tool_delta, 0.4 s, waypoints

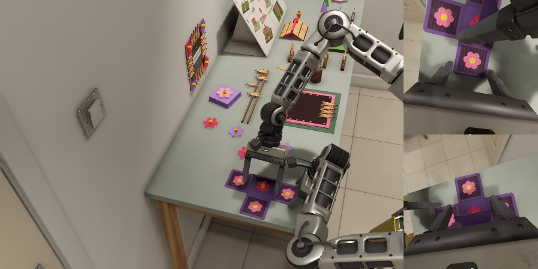R 92 1005 798, -21 85 -48, -92 0 40, 87. L 195 1041 777, -38 91 17, 40 0 91, 81. Base. Camera 1056, -6 70 71, 100 8 0

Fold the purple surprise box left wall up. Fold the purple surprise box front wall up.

R499500500500499500506 L500500500500500500515 B500500500
